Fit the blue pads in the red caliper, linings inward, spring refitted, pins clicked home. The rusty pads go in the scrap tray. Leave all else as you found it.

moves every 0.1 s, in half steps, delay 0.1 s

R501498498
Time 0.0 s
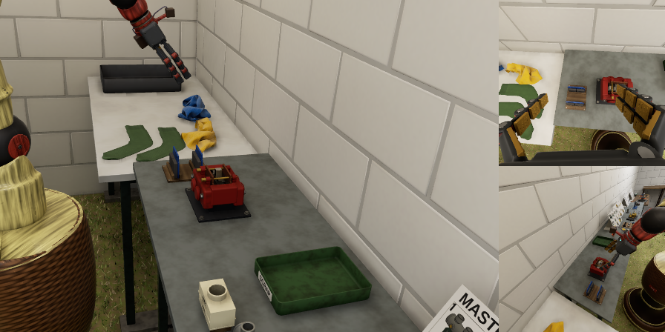C525 R454596610550583524543500410132e381500503

B497503500
B491511500
R496496494 B485519500
R490492493 B484521500
B488515500
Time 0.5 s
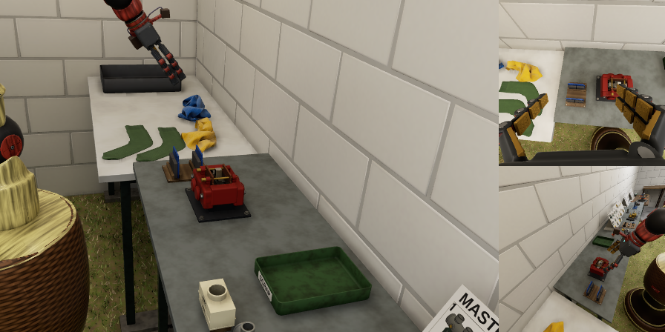C525 R446596607550583524543500410132e373500500

hold
hold
hold
hold
hold
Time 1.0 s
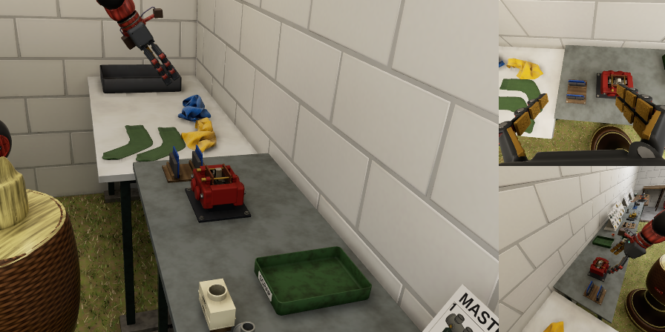C525 R445597607550583524543500410132e372500500

R494494493
hold
R505500498502504501500
R506498496504508502500
R507496490508512502500
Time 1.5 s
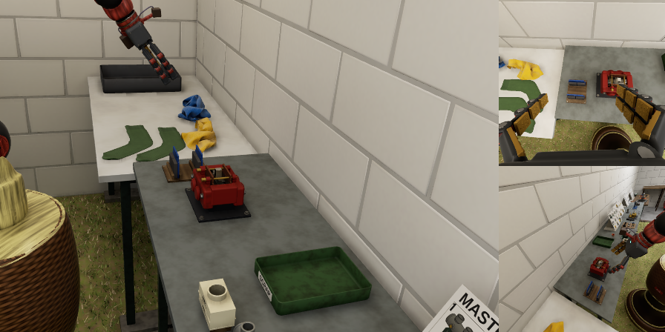C525 R445597606551583523541501409132e372500500

R507492486510514502500
R506492483512518503500
R508490482514522502500
R511492481518526504500
R514492480520528505500
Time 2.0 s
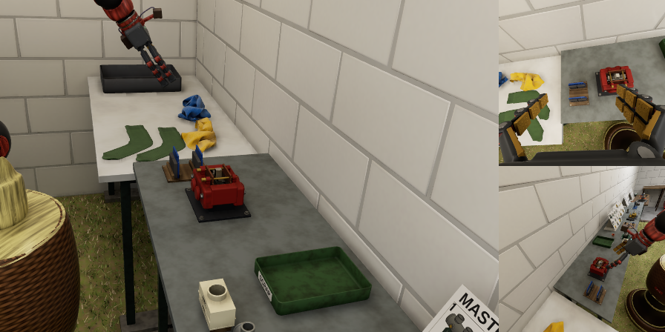C525 R447595603553582524524513404132e371500497

R515492476522532506500
R515492474524536505500
R515490472526538506500
R514490469528540506500
R515492467530542507500
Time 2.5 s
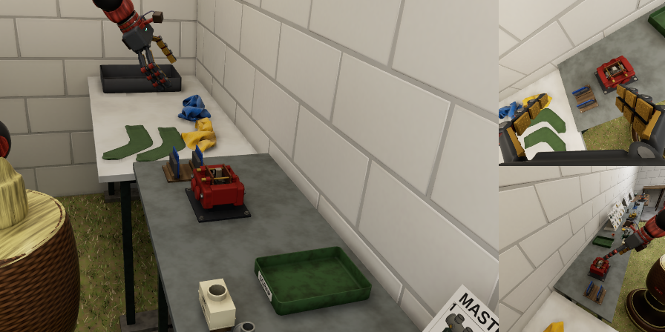C525 R451594597556579525492535407132e369500492

R518490466532544506500
R518490466536546508500
R516490466538548509500
R515494463538548509500
R515492463538548509500
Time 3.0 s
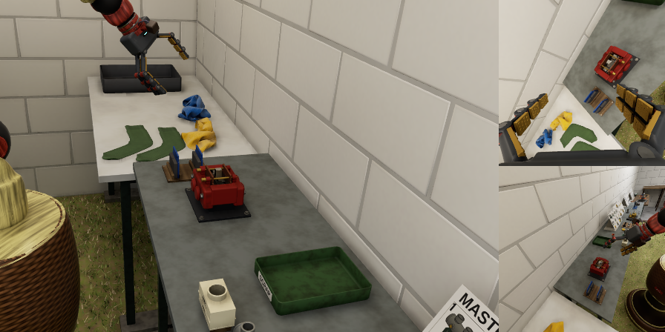C525 R455592589561575526455559434132e365502485

R515494463540548510500
R515492463541550511500
R515494463544550510500
R512494464544548510500
R511496463544546510500
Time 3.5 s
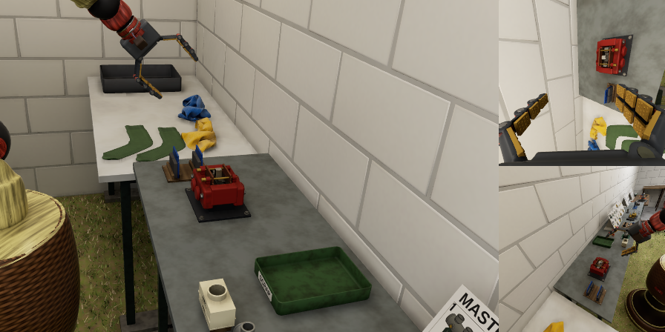C525 R458592580565571526430570485132e361505479

R511496463544546510500
R512496464543546511500
R511496468541544511500
R511496468542542509500e486510482
R508500468542540509500e488508483
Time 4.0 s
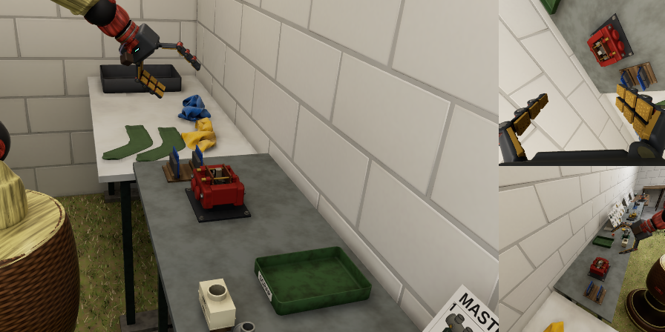C525 R461591572570567526429559539132e357509473

R505500469540538510500
R505500469538536509500
R506498472536534508500
R506500474536532508500e488510488
R504500478534528507500e491506491
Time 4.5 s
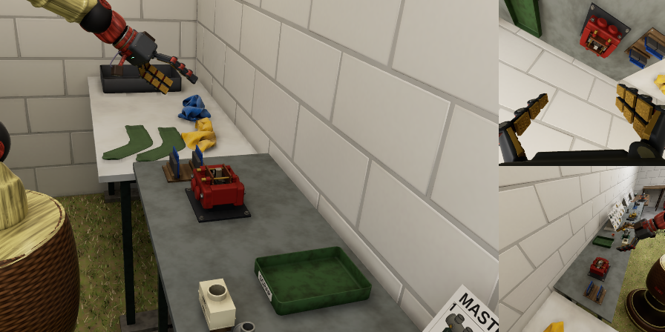C525 R463592565573563526444533576132e353512469

R505500480530526507500
R505500480526524506500
R504500482524522505500
R501500483522518506500
R501498487520514505500e492504494
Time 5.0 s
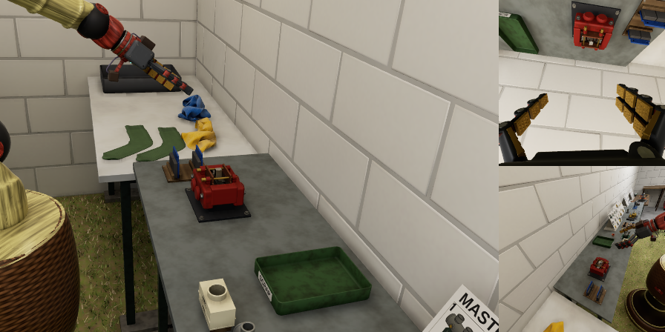C525 R464593561575561526460510591132e350515466

R501498489516512503500e495500497
R502500490512510503500
R502500492508508502500
R501498494
hold
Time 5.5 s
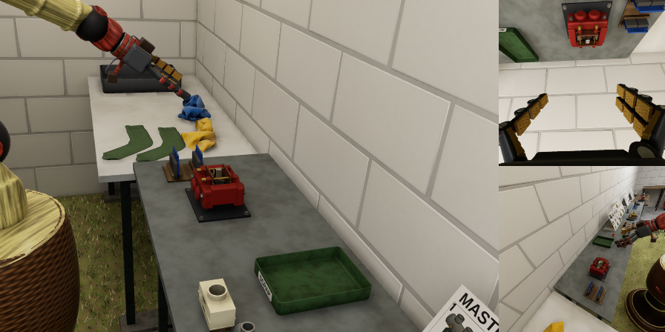C525 R464593559576560526468500595132e349515465

hold
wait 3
R502496496
R501496494
R500496496
hold
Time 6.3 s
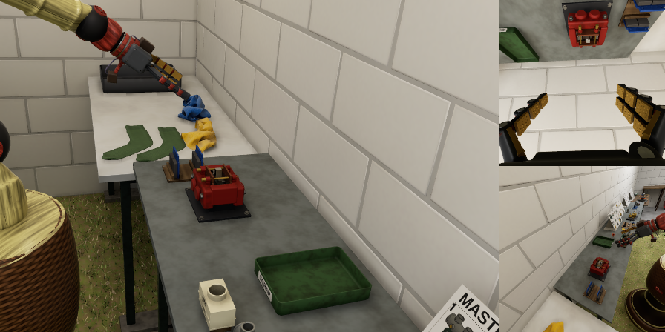C525 R464593559576560526468500595132e349515465

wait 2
R502500496
R502506496e499506502
R499516497e500516500
R499528497e500528500
R499536497e502536501
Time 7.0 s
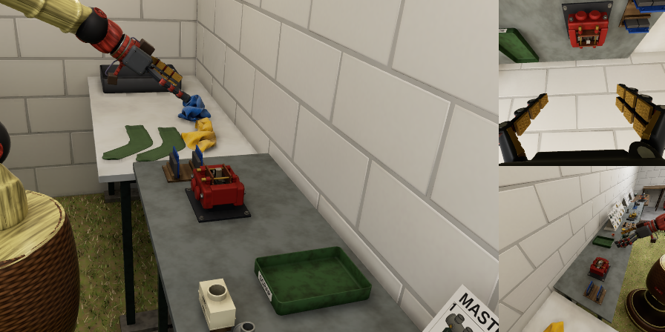C525 R464594559576560526468500595132e349517465

R502544496e501540503
R501544498e501542503
R501540498e500542500
R499536497e500542500
R500538496e500540500
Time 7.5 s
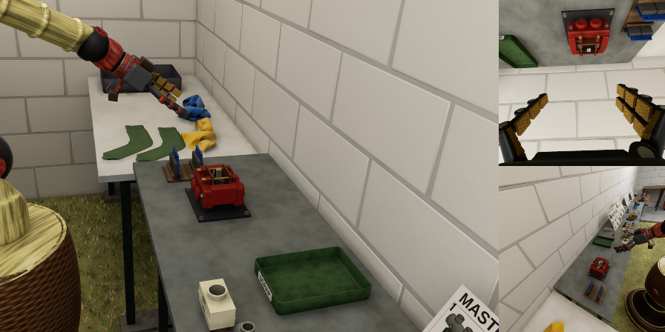C525 R464606559576560526468500595132e349529466

R500538496e500540500
R501536498e500540500
R501534498e500540500
R501536498e500538500
R499536497e500538500
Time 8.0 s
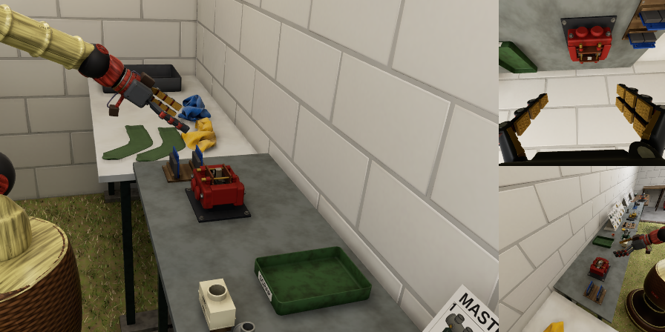C525 R464616559576560526468500595132e349537466

R499536497e500538500
R499536497e500538500
R501534498e500536500
R501534498e500536500
R501534498e500536500
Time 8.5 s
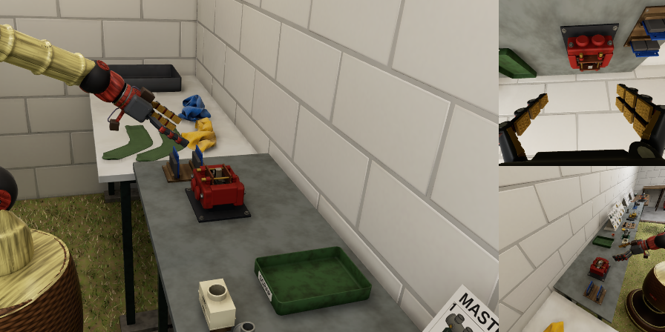C525 R464626559576560526468500595132e349549466

R500534496e500536500
R499532497e500534500
R501530498e500534500
R501534498e501534503
R501532498e500534500
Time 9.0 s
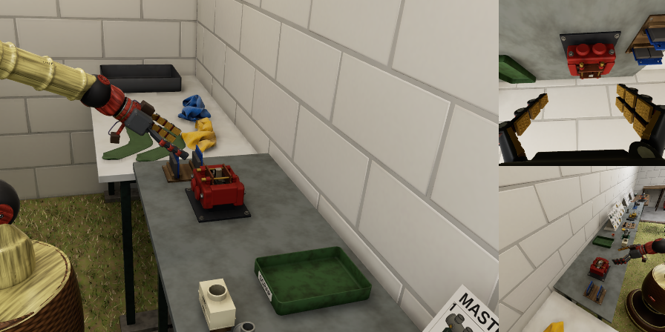C525 R464635559576560526468500595132e349558466

R499530497e500534500
R499528497e500534500
R501530498e500532500
R501530498e499532502
R501526498e498530499
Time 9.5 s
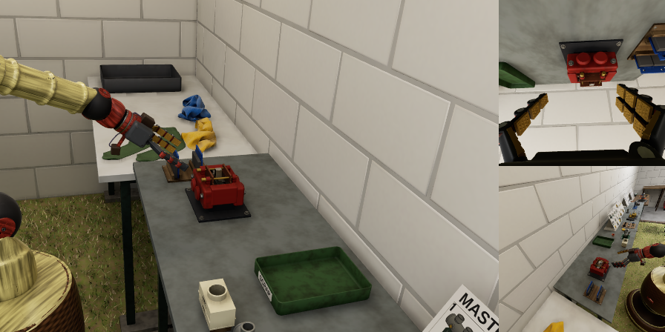C525 R464643559576560526468500595132e349565466

R499516497e497528496
hold
hold
R501496498
Re500500500
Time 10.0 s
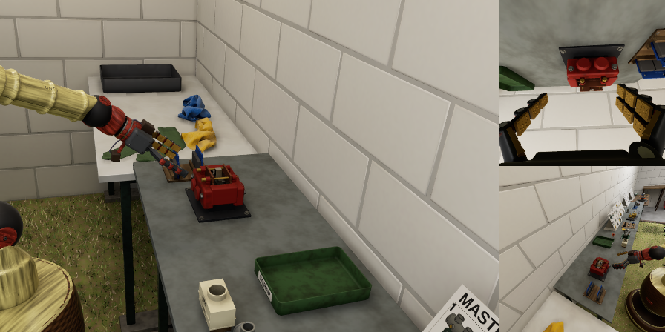C525 R464647559576560526468500595132e349570465

hold
R506502501502500501460
R523516507502500501460
R541532512500500500460
R544536514
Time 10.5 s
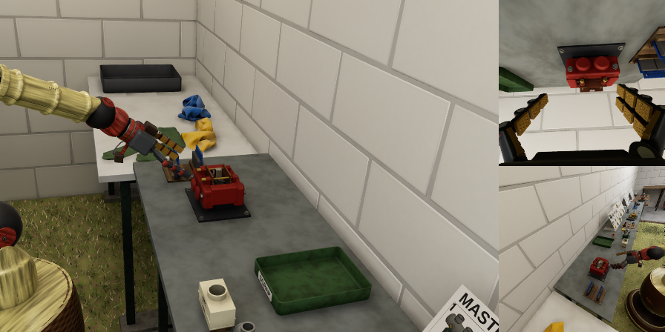C525 R468650560575560526468500595132e352570470

R536528512
R517512506501498498460
R504502497500498500460
R500496496500500500460
R501498498500500500460
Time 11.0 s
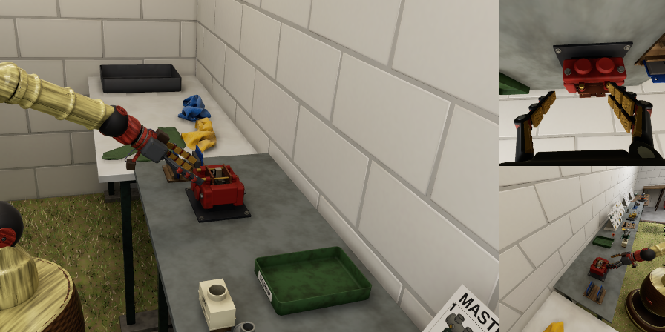C525 R473654562575561526467500594103e355571474

R500498500501500498460
R498496499501500498460
R499496497500500500460
R501498498502500501460
R501498498502500501464
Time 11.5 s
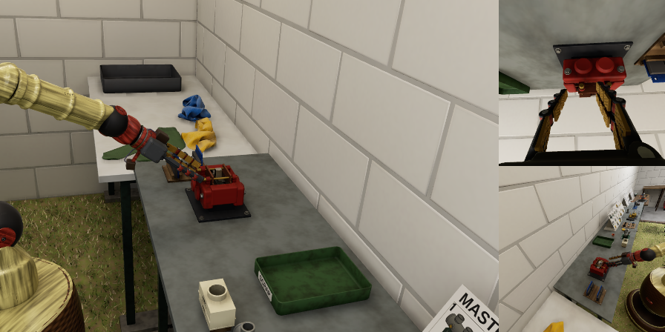C525 R473654562575560526467500594052e355571474

R499498497500500500500
hold
hold
hold
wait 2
R508504502
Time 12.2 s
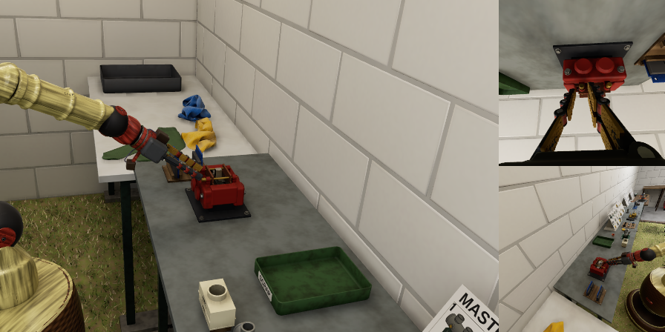C525 R473654562575560526467500594026e355571474

R516510503500500500474
R522514506
R518512504
R510506502
hold
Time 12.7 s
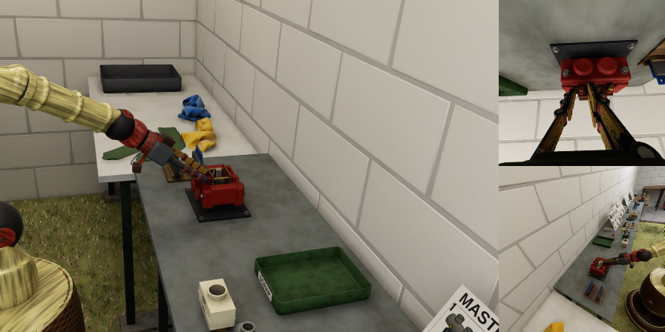C525 R477658564575560526467500594025e358572478

hold
hold
R501496498
hold
hold
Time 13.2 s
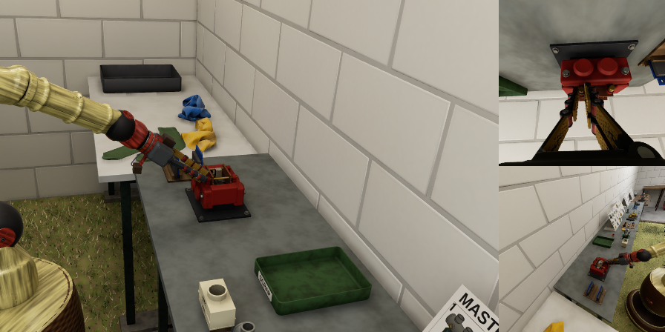C525 R477658563575560526467500594011e358572478

hold
hold
R489496495
R478496490
R467498487
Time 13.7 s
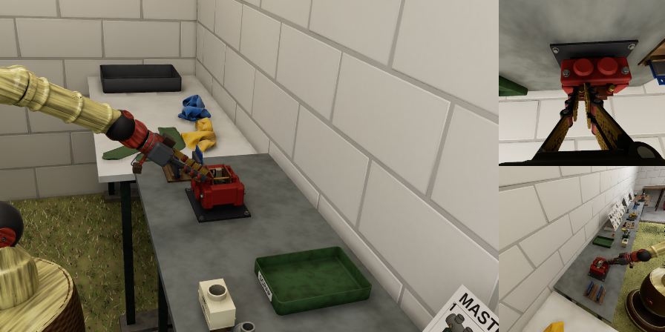C525 R476658563576560526467500594010e357573476

R459498483
R457498484
R458498485
R460498486
R460498486
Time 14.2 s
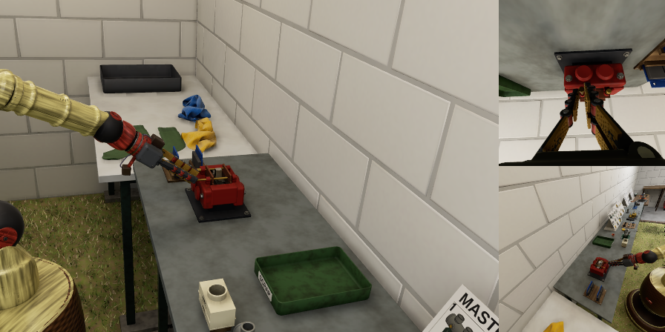C525 R468658560576559526467500594010e352574470

R458498485
R455498483
R454500485500500500500
R462504487503500495500
R477516492504500486500
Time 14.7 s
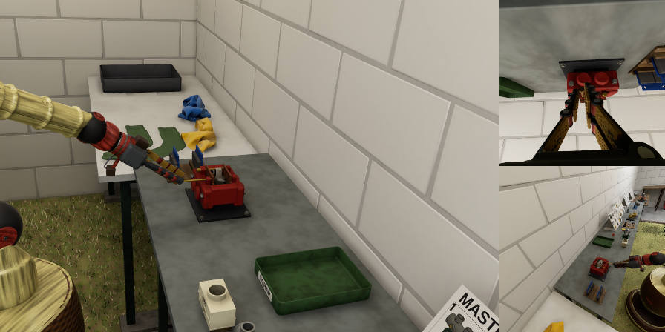C525 R458658557577558527467500595010e348577462

R491520496508500479516
R497516496505500485500
R498504499503500493500
hold
R501498498
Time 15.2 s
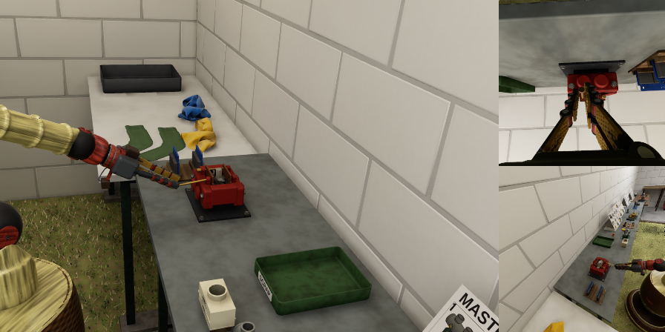C525 R457661557583549528468500595015e347586458

hold
hold
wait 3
R496472500499500502500
R493450506498500504500
R500446533498500510500
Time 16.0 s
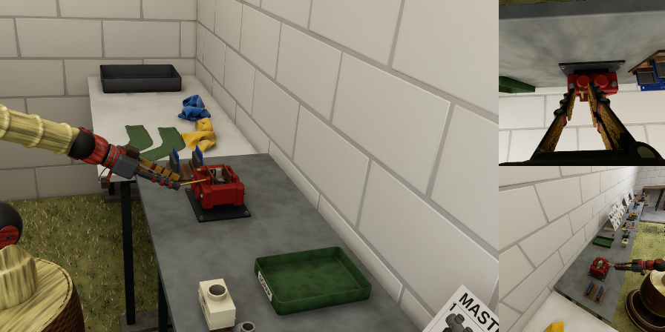C525 R457658557582550528467500595026e347583457

R514466564494500517500
R534486582494500517500
R549502580494500513500
R548508558
R539508538
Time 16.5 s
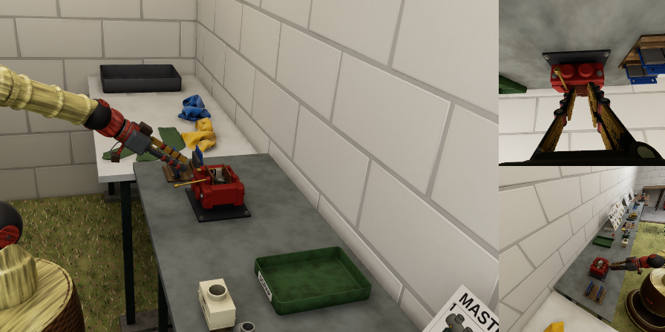C525 R463653574576560525468501595026e359572476

R522502515503498499500
R507498503
hold
R499498497
R501500498
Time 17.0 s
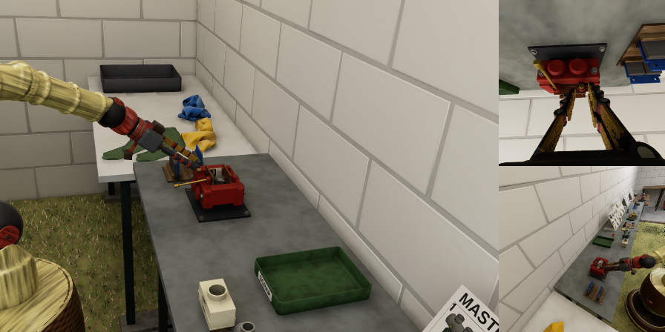C525 R467654577575560526467500594026e361573479

R509504500
R516508503500500500474
R520512505
R520512505
R513508501
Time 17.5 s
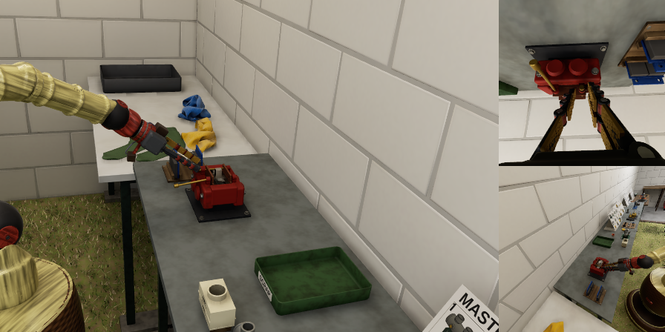C525 R471657578575560526467500594025e363573482

hold
hold
hold
R487496494
R476496491
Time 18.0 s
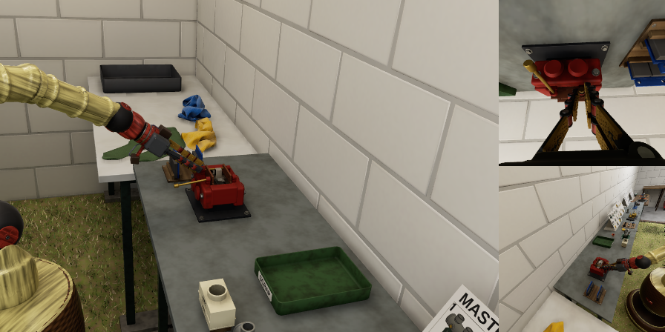C525 R472658579575560526467500594011e363574482

R465496486
R459496483
R458498485
R458498485
R460498486
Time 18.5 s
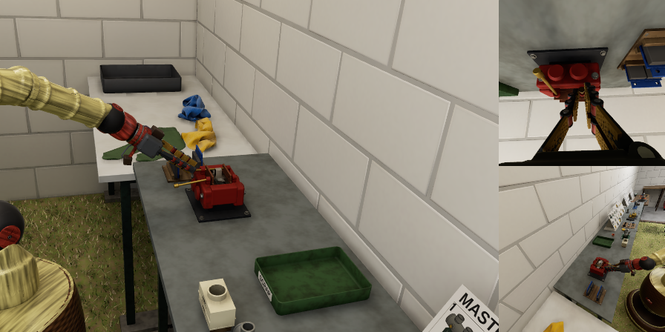C525 R466658576576559526467500594010e360575477

R460498486499500502500
R458498485
R455498483
R455500483500500500500
R462504487503500495500
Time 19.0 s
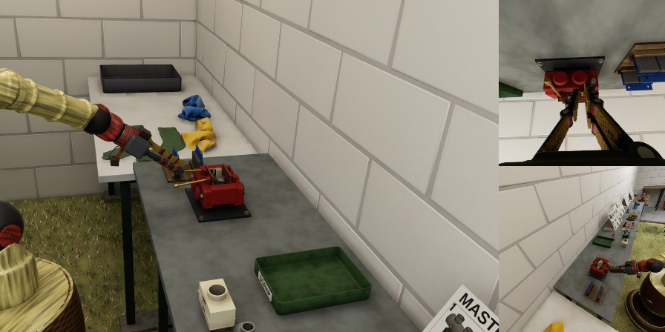C525 R456657573576559527467500594010e357576470

R477516492504500486500
R491520496508500479516
R498516499505500485500
hold
hold
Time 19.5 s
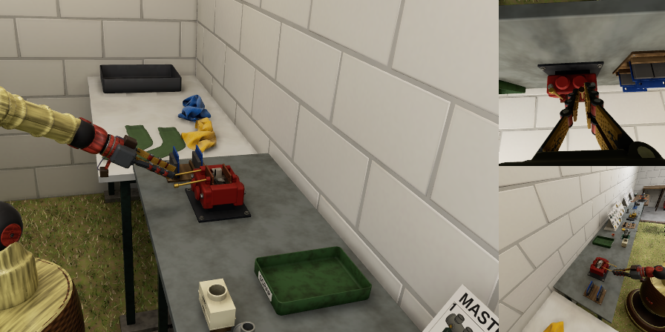C525 R452661572582549528467500595011e357583466

hold
hold
hold
hold
R498472495499500502504
R501446494499500506500
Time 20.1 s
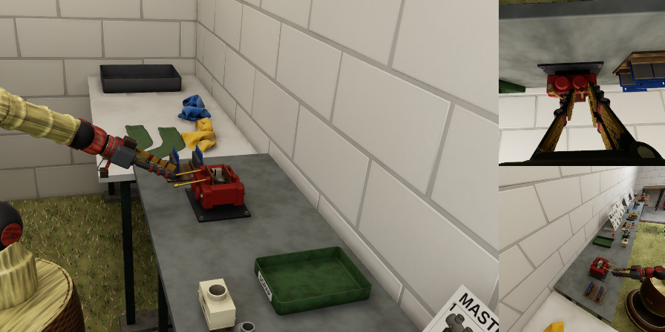C525 R452661572582550528467501594026e356582465

R524434496493500519500
R553446500489500532500
R572456507487500538500e517446568
R575464509487500538500
R578472508488500536500
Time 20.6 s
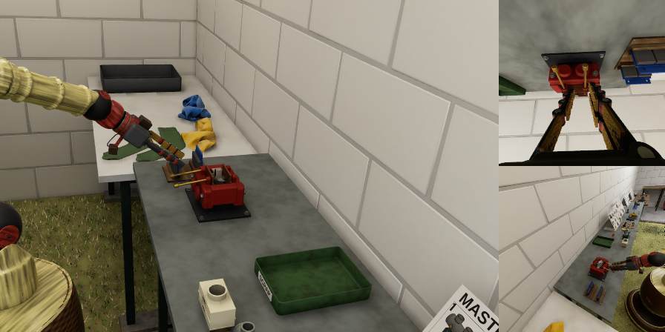C525 R460649572571566524467500594030e357571472

R582478509488500534500
R583496510491500529500
R581508511493500523500
R569514508495500515500
R554512508496500509500
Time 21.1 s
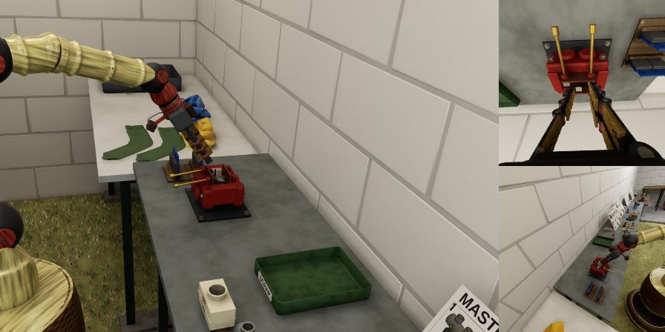C525 R481646575549586517467500595030e374563492

R528508502498500504500
R509500500
hold
hold
hold
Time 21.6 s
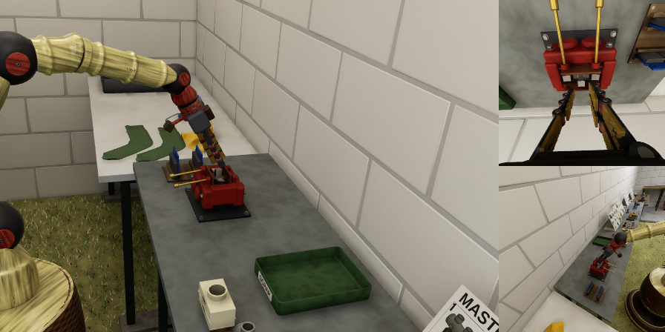C525 R489649576545588515467500595030e381564498

hold
hold
R496496500
hold
hold
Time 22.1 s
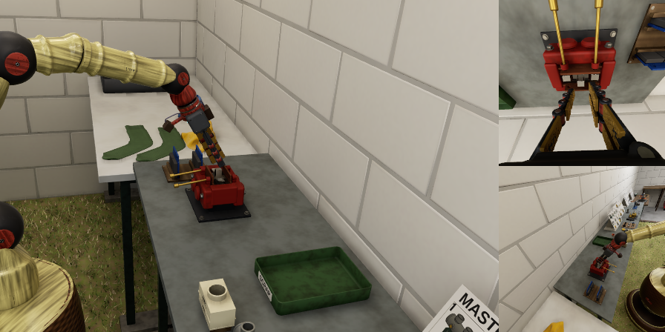C525 R488649576545588515467500595030e381564498

hold
R501512498
R501526498500500500470
R500534496
R498528495
R497516496
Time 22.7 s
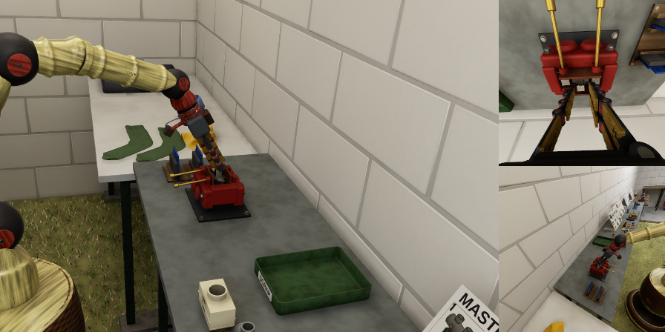C525 R489654576545588515467500595027e382565499

hold
R498496499
hold
hold
hold
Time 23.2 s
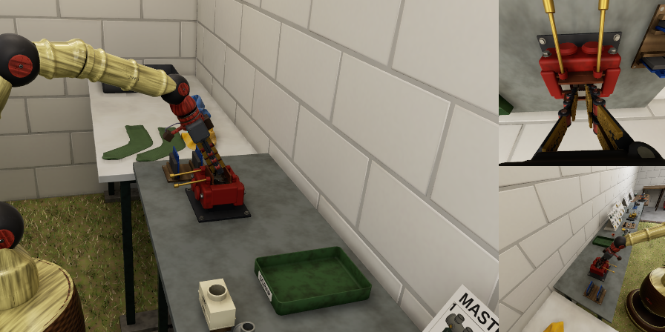C525 R489656576545588515467500595015e382565499

hold
R499496497
hold
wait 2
R496468498
R498444495
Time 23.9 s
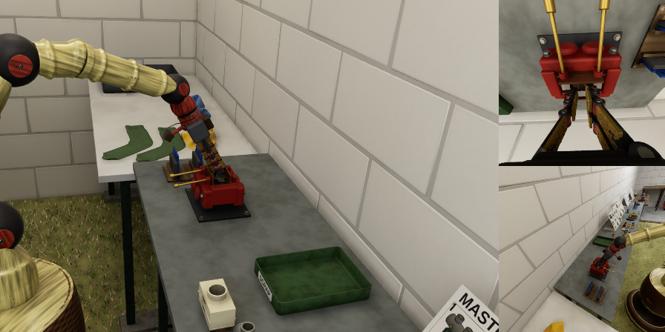C525 R489655576545588515467500595014e381565498

R506430478
R518446457
R531464433
R542484411
R545494400500500500500
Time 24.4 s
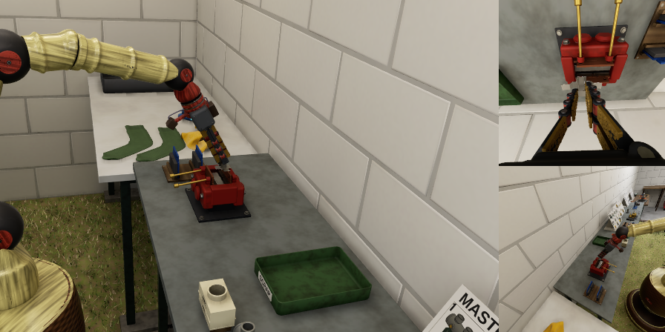C525 R495643563545588516467500594014e379562494

R546496398
R543508403
R540526410
R529558434
R517586459
